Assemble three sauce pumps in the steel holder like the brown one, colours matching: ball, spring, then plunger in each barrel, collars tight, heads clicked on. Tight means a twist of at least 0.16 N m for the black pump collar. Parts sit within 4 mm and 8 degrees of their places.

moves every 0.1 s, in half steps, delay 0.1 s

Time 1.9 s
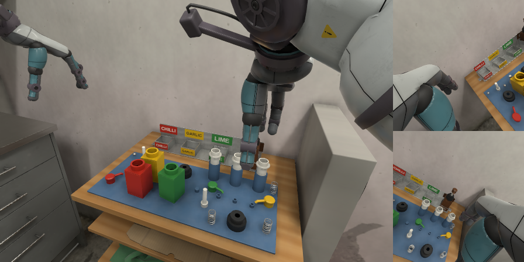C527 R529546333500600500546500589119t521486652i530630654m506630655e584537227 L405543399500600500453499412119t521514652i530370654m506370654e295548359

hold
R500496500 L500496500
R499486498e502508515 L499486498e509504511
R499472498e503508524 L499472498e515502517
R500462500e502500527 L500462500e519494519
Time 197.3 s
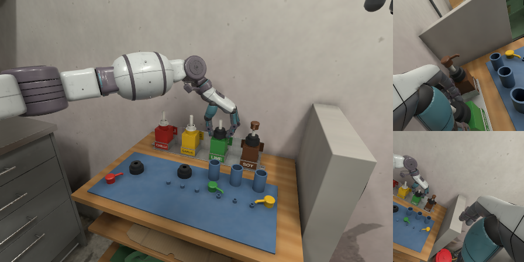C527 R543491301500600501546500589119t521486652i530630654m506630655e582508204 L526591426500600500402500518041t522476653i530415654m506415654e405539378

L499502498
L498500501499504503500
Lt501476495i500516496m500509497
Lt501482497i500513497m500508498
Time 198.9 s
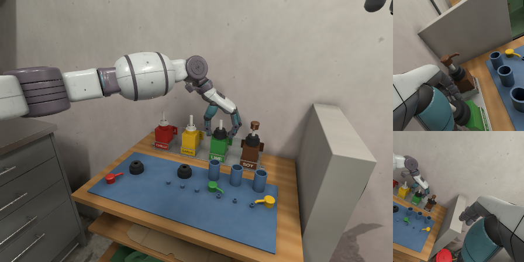C527 R543491301500600501546500589119t521486652i530630654m506630655e582508203 L526591426497600500400497505059t521483653i530404655m506404655e402539379

L503498498501432497500
L502498499502430499500
L502500499502428499500
L501498502502426499500
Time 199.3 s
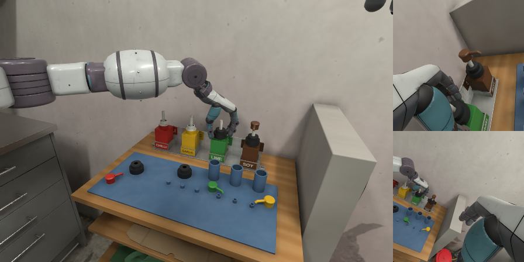C527 R543491301500600501546500589119t521486652i530630654m506630655e582508203 L526591426498600499410498456057t522481653i530404655m506403655e394534381

L503498501502424499500
L503498501503416501500
L503500501504410502500e565484484
L503500501502406503500
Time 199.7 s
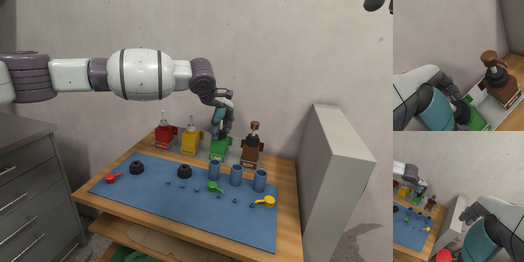C527 R543491301500600501546500589119t521486652i530630654m506630655e582508203 L526591426500600499448499415057t522481653i530404655m506403655e399530380

L503498501502406503500e596490469
L503500501502406503500
L501498502502406503500
L500498500502406503500e619502442
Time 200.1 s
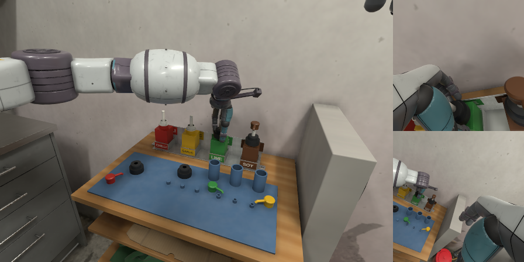C527 R543491301500600500546500589119t521486652i530630654m506630655e582509204 L527591427500600499513499401057t522481653i530404655m506403655e416529375

L500498500503410505500
L502498499503438505500
Lm500501500
hold
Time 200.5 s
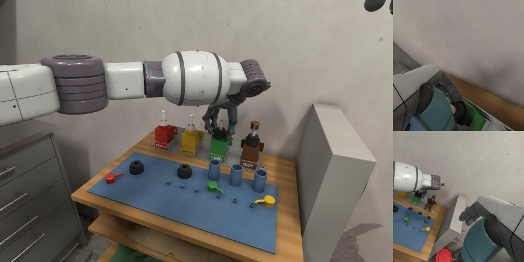C527 R543491301500600500546500589119t521486652i530630654m506630655e582508204 L527590427500600500566500425057t522481653i530404655m506403655e438530363

hold
L497500499500500500500
hold
Lt500497500i500503500m500503500
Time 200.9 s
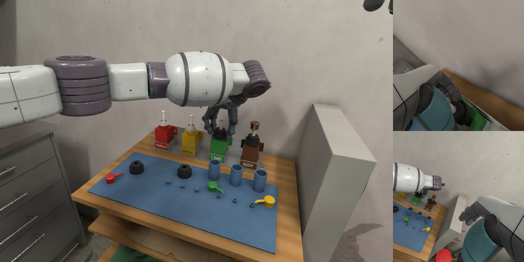C527 R543491301500600501546500589119t521486652i530630654m506630655e582508204 L526590427499600500568501426056t522480653i530404655m506404655e439530362

Lt500495500i500505500m500505500
Li500505500m500505500
Lt500496500i500506500m500505500
Lt500496500i500506500m500505500
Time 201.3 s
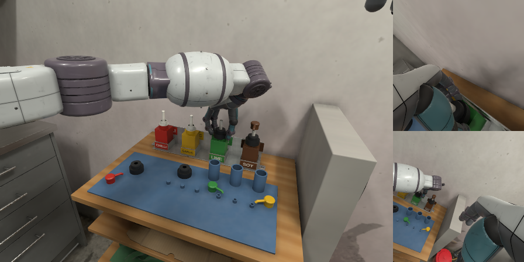C527 R543491301500600501546500589119t521486652i530630654m506630655e582508203 L527590427499600500568501426048t522477653i530408655m506408655e439531362

Lt500501500i500506500m500505500
Lt499500500i500502500m500501500
Lt500491499i500505499m500502499
Lt501479496i499510497m500504498
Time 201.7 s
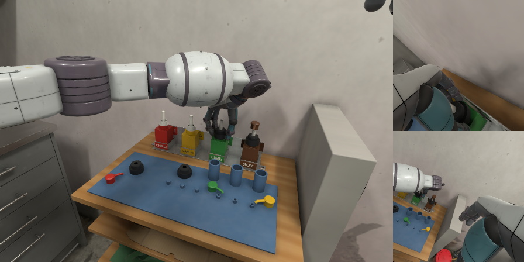C527 R543491301500600501546500589119t521486652i530630654m506630655e582508204 L526590427499600500568501426045t522478654i530412655m506413655e439531362

Lt502471493i499516495m500508497
L500500500500514500500
L502498499500548500500i500518496m501509498
L500498500497578499500e398488560
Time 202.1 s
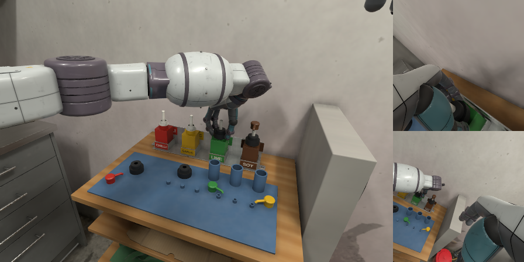C527 R543491301500600501546500589119t521486652i530630654m506630655e582508204 L527590427499600500565501424041t521474653i530412654m505413654e438531363

L497498499497592499500
L496498498498594497500
L500498496498594497500e389496544
L501498497498594497500
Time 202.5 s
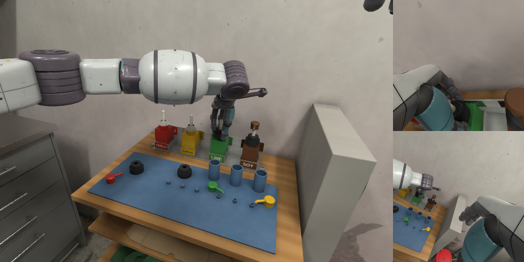C527 R543491301500600501546500589119t521486652i530630654m506630655e582509204 L527590427498600500510500401041t521474653i531413655m506413655e417529375

L501498497498594497500e406506527
L498498497498592497500
L496498498498588497500e441504515
L499498498496582498500
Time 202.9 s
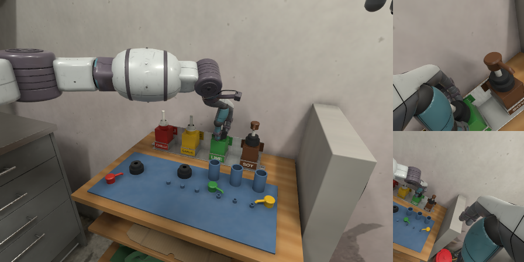C527 R543491301500600501546500589119t521486652i530630654m506630655e582509204 L527591426498600501446499416041t521474653i531413655m506413655e399530380

L499496498496576498500e474514504
L499500498496572498500
L498498501496570498500
L498498501496570498500
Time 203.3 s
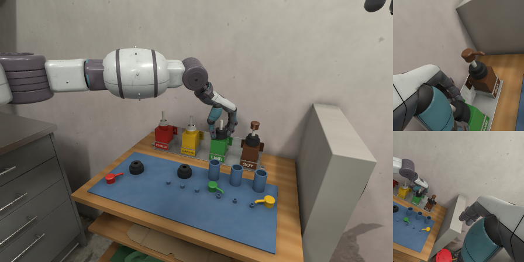C527 R543491301500600501546500589119t521486652i530630654m506630655e582509204 L526591425498600501409499458041t521474653i531413655m506413655e394533382

L499500498497570499500t503474494
L499500498497572499500e556518484
L500500500498574501500
L500498500498570501500
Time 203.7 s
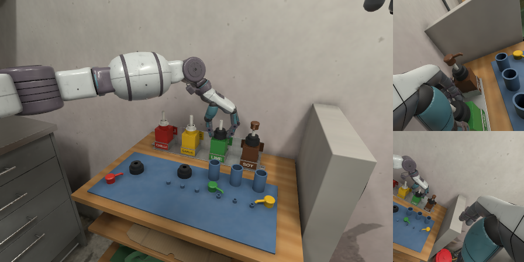C527 R543491301500600501546500589119t521486652i530630654m506630655e582509204 L526591425499600500400499507041t522474653i531413655m506413655e400539379

L501500497498544501500
hold
hold
hold
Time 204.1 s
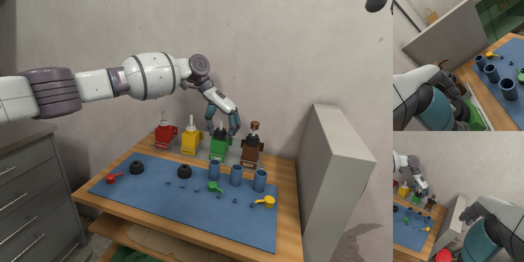C527 R544491301500600501546500589119t521486652i530630654m506630655e583509204 L526591425500600500408500539041t522474653i531413655m506413655e412539376

L500498500
hold
hold
hold
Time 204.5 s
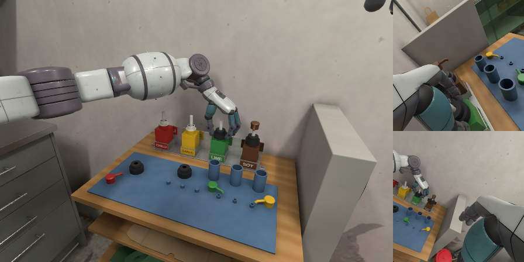C527 R543491301500600501546500589119t521486652i530630654m506630655e582509204 L526591425499600500408500539041t522474653i531413655m506413655e413539376

Lt502484497i499511497m500506498
L499498498503500501500t500497500i500502500m500501500
Lt500501500i500499500m500499500
L500498500500498500500
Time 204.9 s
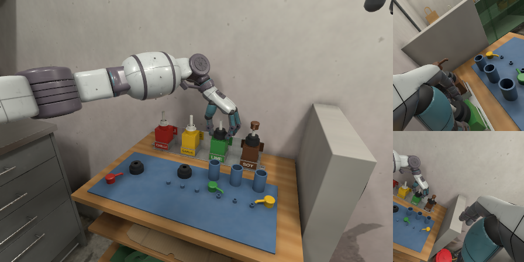C527 R543491301500600501546500589119t521486652i530630654m506630655e582509204 L526591425499600501408499539043t522476654i531412655m506413655e412539376

L500500500500496500500t500500499i500499500m500499500
L500500500500490500500i500499500m500499500
L498500501500466500500t500503500i500496500m500496500
L498498501500440500500t500506500i500491499m500491499e423492524
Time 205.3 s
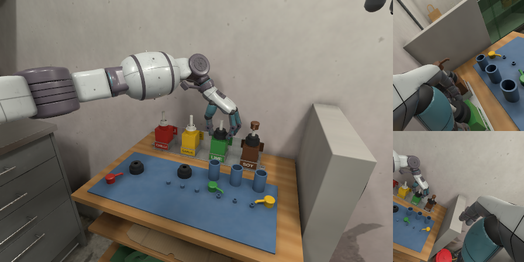C527 R543491301500600501546500589119t521486652i530630654m506630655e582509204 L526591425499600500406499533046t522477653i531410655m506411655e411539376

L498498501502428499500t499506500i499494499m500493499
L500496500501428497500t499502500i499497500m500496500
L501500497501430497500
L503500498502432499500t500498500
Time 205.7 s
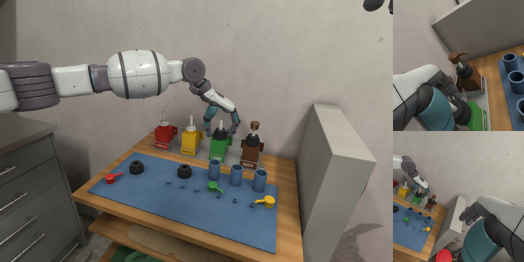C527 R543491301500600501546500589119t521486652i530630654m506630655e582508203 L526590426498600500401499483058t521482653i530403655m506403654e397536380

L503500501502432499500
L501498502502430499500
L500500500502426499500
L503498501502422499500
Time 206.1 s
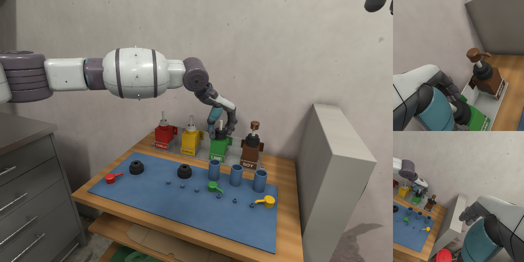C527 R543491301500600501546500589119t521486652i530630654m506630655e582508203 L526590426499600500422499437057t521480653i530404655m506403655e394531382

L501500502503416501500
L503500501501410502500e567484483
L503500501501408502500
L504498502502406503500
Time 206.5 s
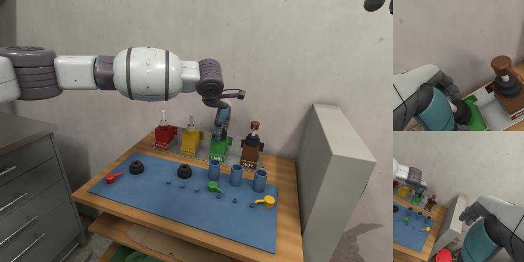C527 R543491301500600500546500589119t521486652i530630654m506630655e582508204 L526590426500600499473499404057t521480653i530404655m506403655e402528380

L501500502502406503500e607498460
L501500502502406503500
L501498502502408503500
L500502500500414504500
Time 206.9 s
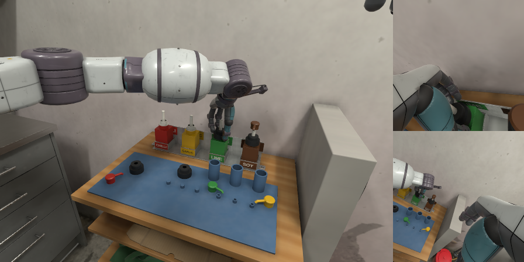C527 R543491301500600500546500589119t521486652i530630654m506630655e582508204 L526590427501600500539499408056t521480653i530404655m506403655e422528372

L499502498500444504500
L501502497502476503500
hold
hold
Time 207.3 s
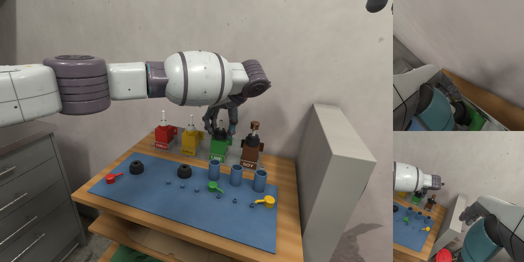C527 R544491301500600501546500589119t521486652i530630654m506630655e582508203 L527590427500600500567500426056t521480653i530404655m506403655e438530363

hold
hold
Lt500497500i500504500m500504500
Lt500495500i500506500m500505500
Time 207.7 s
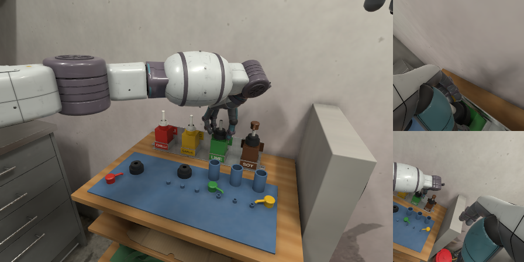C527 R543491301500600501546500589119t521486652i530630654m506630655e582508203 L526590427499600501567501426056t521480653i530404655m506403655e438530363

Lm500505500
Lt500496500i500506500m500505500
Lt500501500i500506500m500505500
Lt500502500i500506500m500505500
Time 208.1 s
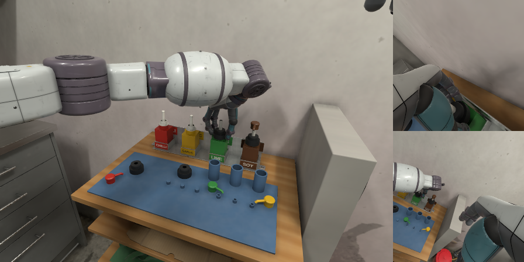C527 R543491301500600501546500589119t521486652i530630654m506630655e582508203 L526590427499600501567501426046t522476653i530411655m506410655e438530363

Li500500499m500506500
Lt500491499i500505499m500502499
Lt501480496i500511497m500503498
Lt502471494i500517496m500506497
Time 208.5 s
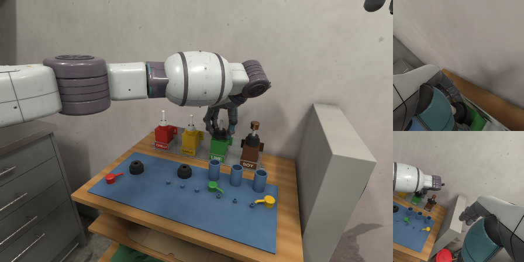C527 R543491301500600501546500589119t521486652i530630654m506630655e582508203 L526590427499600501567501426044t522477653i530413654m506413655e438530363

L500498500500518500500m500508497e478490518
L501498497498552501500i499518495m501509497
L499498498497580499500
L496498498497592499500e388486559
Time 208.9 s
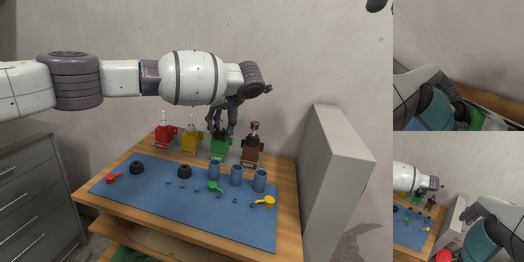C527 R544491301499600501546500589119t521486652i530630654m506630655e582508203 L527590427498600500548501412041t522474653i530414654m506412654e433529367

L498498497498594497500
L500498496498594497500e395494543
L498500497496594498500
L498498497496594498500
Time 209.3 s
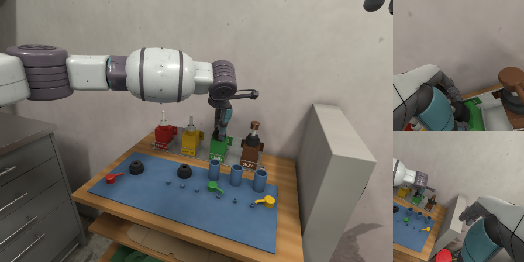C527 R543491301500600501546500589119t521486652i530630654m506630655e582508203 L527590426498600501483500402041t523474653i530414654m506413654e411527377

L496498498498590497500e424514521
L498498497498586497500e443502514
L499498498496580498500
L497496499496574498500e477516505
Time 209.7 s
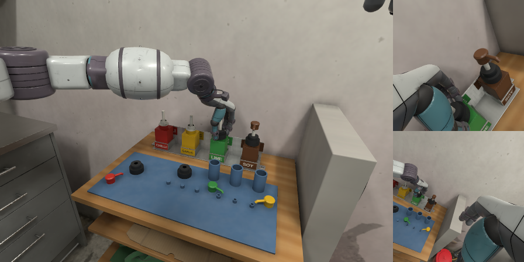C527 R543491301500600501546500589119t521486652i530630654m506630655e582509204 L527591426498600501427499431041t523474653i530414654m506413654e396528381

L497498499496570498500
L498498501497570499500
L498500501497570499500
L498500501497568499500
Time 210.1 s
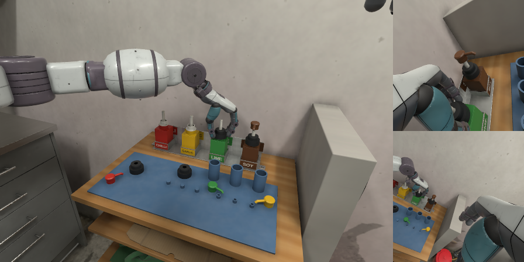C527 R543491301500600501546500589119t521486652i530630654m506630655e582508203 L527590425499600501403499476041t523474653i530414654m506413654e394533381

L497500499497570499500t500475494
L497500499498574501500
L498500501498568501500
L500500500498542501500
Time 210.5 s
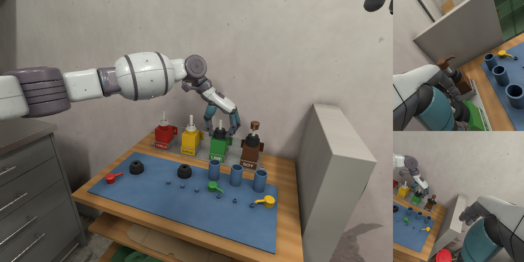C527 R543491301500600501546500589119t521486652i530630654m506630655e582508204 L526591425500600500404500527041t522474653i530414654m506413654e404540378

hold
hold
hold
hold
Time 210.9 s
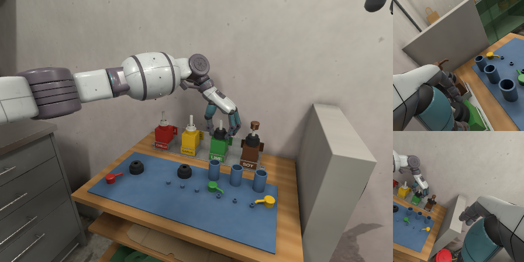C527 R543491301500600501546500589119t521486652i530630654m506630655e582508204 L526591425500600500408500538041t522474653i530414654m506413654e412540376

hold
L498498501
L496498500
hold
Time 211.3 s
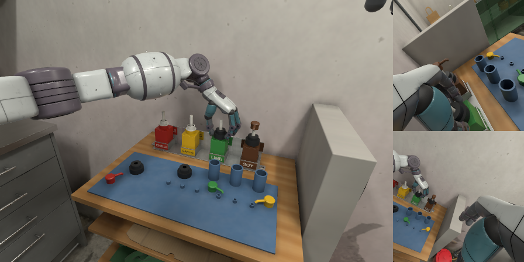C527 R543491301500600501546500589119t521486652i530630654m506630655e582508204 L526590425499600500408500538041t522474653i530414654m506413654e412539376

hold
hold
L500500500501500502500t500483497i500511498m500506499
Lt500496500i500503500m500501500
L498500501501498502500t500501500i500499500m500499500
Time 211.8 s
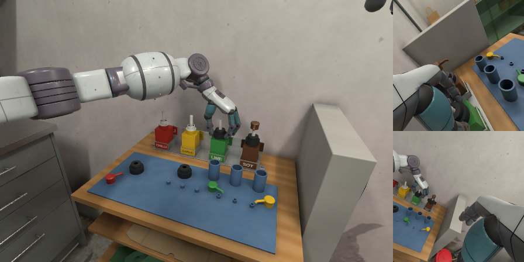C527 R543491301500600501546500589119t521486652i530630654m506630655e582508204 L526590425500600500408500538041t522474653i530414654m506412654e412540376

L498498501
L499498498500496500500t500500499i500499500m500499500
L499498498500490500500t500500499
L500500500500464500500t500503500i500497500m500497500
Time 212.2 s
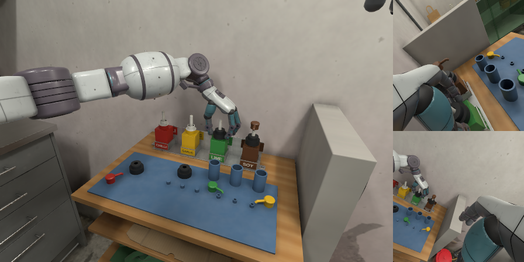C527 R543491301500600501546500589119t521486652i530630654m506630655e582508204 L526590425499600500407499536045t522477653i530412655m506411654e411540376

L501498502501438502500t500506500i499492499m500493499e426494521
L498498501502428499500t500505501i499492500m500493500
L500496500501428497500t500501500m500496500
L502500499501428497500i500499500e453470512
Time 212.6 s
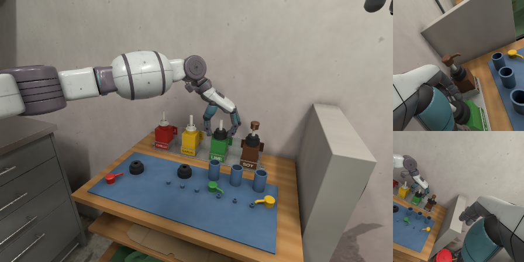C527 R543491301500600501546500589119t521486652i530630654m506630655e582509204 L526590426498600500400498500056t522481653i530405654m506404654e399538380

L502500499502430499500e472476508
L502500499502430499500
L503500501502428499500
L503496501502426499500
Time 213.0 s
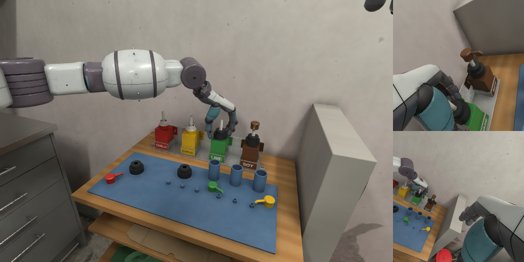C527 R543491301500600501546500589119t521486652i530630654m506630655e582508203 L526591425498600499413498451057t522480653i530404654m506403654e393534382

L502500499503422501500e534476494
L501500502503416501500
L504498502503410501500
L501502502501408502500e587490477
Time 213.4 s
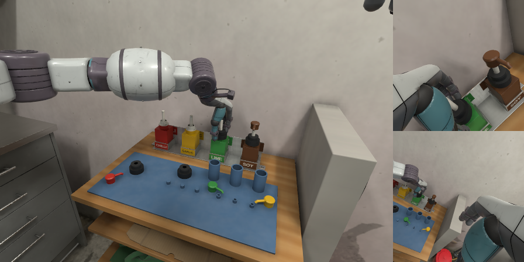C527 R543491301500600501546500589119t521486652i530630654m506630655e582508204 L526590426500600499453499412057t522480653i530404654m506403654e399530381

L503500501502408503500
L502498503502408503500
L503500501502408503500e615502451
L500500500500406504500
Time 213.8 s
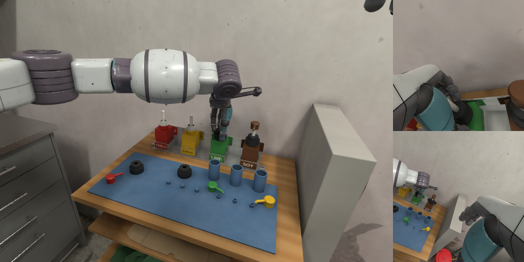C527 R543491301500600500546500589119t521486652i530630654m506630655e583508204 L526590427501600499517499402057t522480653i530404654m506403654e416530375

L502500499500420504500
L501502497500456504500
L499502498502486503500
hold
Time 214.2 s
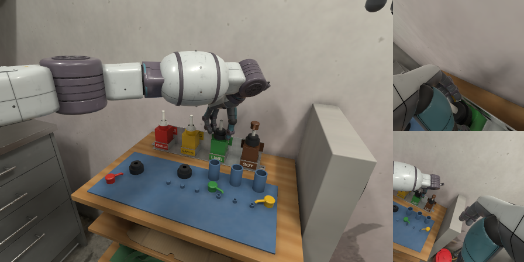C527 R544491301500600500546500589119t521486652i530630654m506630655e582508204 L526590427500600499564499424057t522480653i530404654m506403654e436531365

hold
Lt500497500i500502500m500503500
Lt500495500i500505500m500505500
Lm500505500
